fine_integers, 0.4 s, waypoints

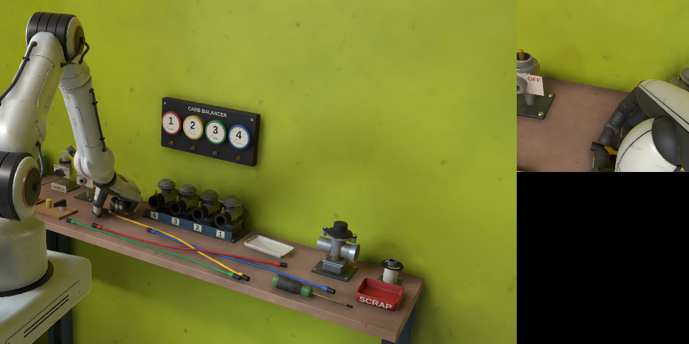R 731 161 -2, 16 36 -92, 91 -41 0, 0, tips 24 51 154, 26 78 156, 9 61 97, -14 57 87, -30 57 78. Base. Camera -766 -673 724, 92 23 -32, 27 -96 7
73133,16135,-192,-24174,-15708,-4996,0,2429,5101,15424,2613,7787,15617,914,6136,9667,-1378,5675,8661,-2980,5663,7781,0,0,0

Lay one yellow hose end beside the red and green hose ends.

73133,16135,408,-24174,-15707,-4996,32,2489,5587,15220,2635,7454,15449,917,6149,9131,-1372,5819,8136,-3011,5817,7377,14,-11,0
